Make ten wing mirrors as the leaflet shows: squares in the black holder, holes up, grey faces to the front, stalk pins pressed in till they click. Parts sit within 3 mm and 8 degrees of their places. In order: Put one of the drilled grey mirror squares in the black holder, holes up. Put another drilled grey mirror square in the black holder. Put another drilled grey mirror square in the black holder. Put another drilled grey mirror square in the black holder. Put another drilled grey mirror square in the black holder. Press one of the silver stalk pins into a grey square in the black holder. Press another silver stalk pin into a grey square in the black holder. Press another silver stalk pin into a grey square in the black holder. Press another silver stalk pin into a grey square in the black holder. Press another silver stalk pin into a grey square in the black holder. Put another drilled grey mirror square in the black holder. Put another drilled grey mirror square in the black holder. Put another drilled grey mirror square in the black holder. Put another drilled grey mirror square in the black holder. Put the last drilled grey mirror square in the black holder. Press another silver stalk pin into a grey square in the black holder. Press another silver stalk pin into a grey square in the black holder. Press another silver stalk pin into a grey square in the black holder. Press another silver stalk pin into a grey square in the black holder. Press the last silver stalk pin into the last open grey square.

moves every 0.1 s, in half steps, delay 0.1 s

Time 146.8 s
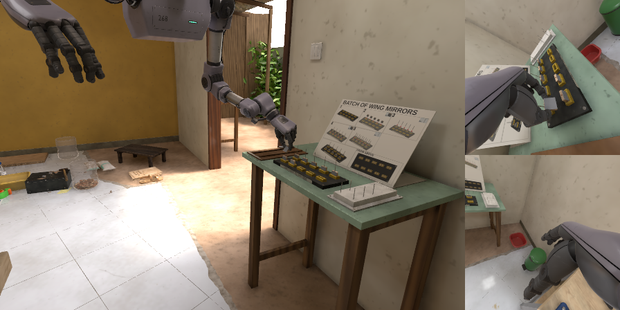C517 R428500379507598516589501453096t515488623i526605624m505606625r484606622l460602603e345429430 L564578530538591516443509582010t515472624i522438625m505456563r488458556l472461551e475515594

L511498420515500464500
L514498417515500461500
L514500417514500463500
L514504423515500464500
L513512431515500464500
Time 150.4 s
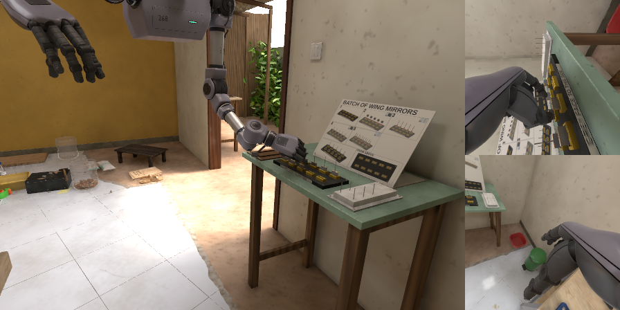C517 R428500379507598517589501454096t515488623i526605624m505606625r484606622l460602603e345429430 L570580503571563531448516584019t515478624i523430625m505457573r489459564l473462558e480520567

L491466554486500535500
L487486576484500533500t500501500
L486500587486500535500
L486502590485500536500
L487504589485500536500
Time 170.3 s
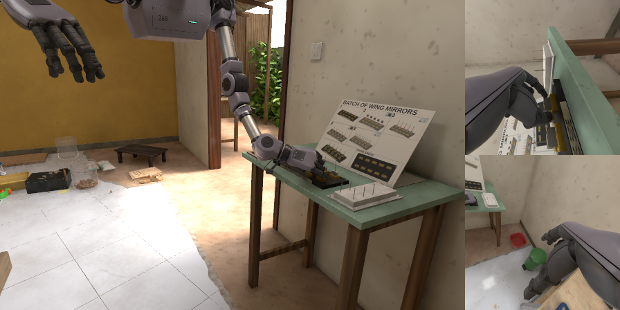C517 R428500379507598516589501453096t515488623i526605624m505606625r484606622l460602603e345429430 L582587477578553533451521584017t514476624i522431626m505457568r489459560l473462555e504514538

L499444502m500499505r500500504l500500504
L500442500
L500456500
L500478500m500500501r500500501
hold
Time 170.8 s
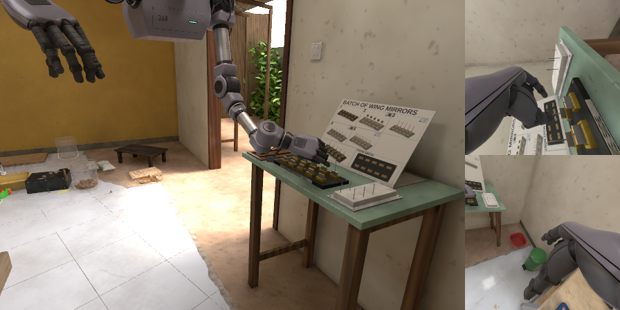C517 R428500379507598517589501454096t515488623i526605624m505606625r484606622l460602603e345429430 L582575477578554532451521584018t514476624i522431626m505456574r489460565l473462559e496517544

L500500500
hold
Lt500501500i500498500
Lt500509502i501489502
Lt500521502i502477502
Lt501530499i503471499
Lt501527497i502476497
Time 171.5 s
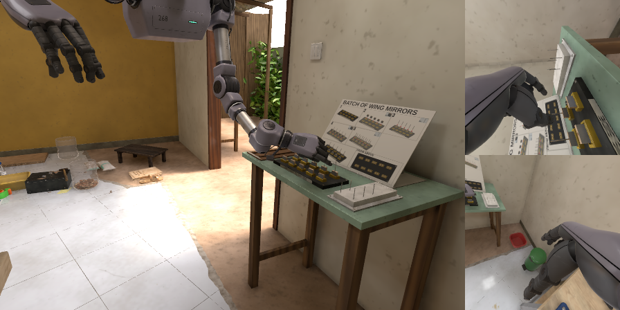C517 R428500379507598516589501453096t515488623i526605624m505606625r484606622l460602603e345429430 L582574477578553533451521584033t514486626i524419628m505456574r489460566l473462559e495517544

hold
hold
hold
hold
L501500498500500503500t500494501i500502500
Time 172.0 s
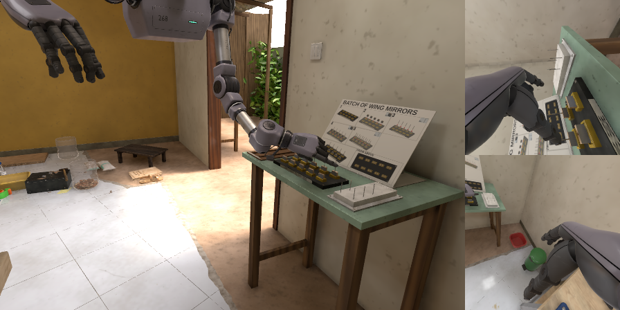C517 R428500379507598516589501453096t515488623i526605624m505606625r484606622l460602603e345429430 L582574477578553533451521584071t515512623i526397625m505456574r489460566l473462559e495517544

L504498498498502509500t500491502i500505501
L509496495497504518500t500489501i500507500
L514494495494506524500t500489500i500507499
L518494493494508531500t500489495
L519492495492510534500t500490490i500506497
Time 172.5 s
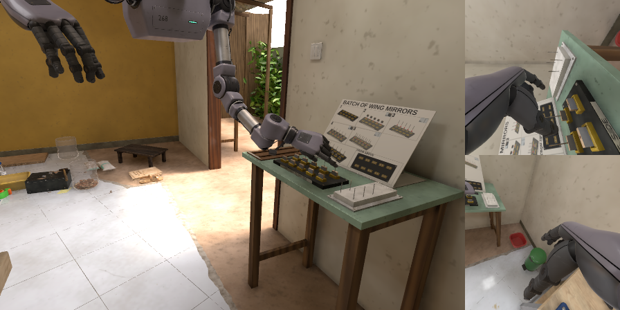C517 R428500379507598516589501453096t515488623i526605624m505606625r484606622l460602603e345429430 L584574476571564528451517585051t515498624i525408626m505456574r489460566l473462559e495517544

L520492490490510535500t500490487i500507493
L519492492492510537500t500490488i500509489
L520494490492510537500t500490493i500509487
L520494490492510537500t500490497i499509491
L519496492492510537500t500490499i499510495
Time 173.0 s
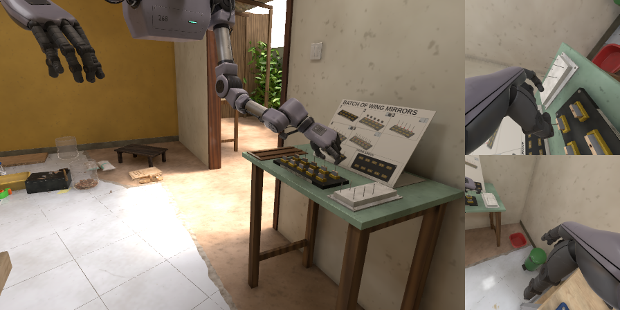C517 R428500379507598516589501453096t515488623i526605624m505606625r484606622l460602603e345429430 L589573473546587515455508589025t516480609i524423611m505456574r489460566l473462559e500516542

L519494489491512538500t500490500i499510499
L519496489491512538500t500491500i499510500
L520496490492510539500t500495500i499510500
L522496492493510538500t500497500i500505500
L519496492493510535500t500498500i500505500
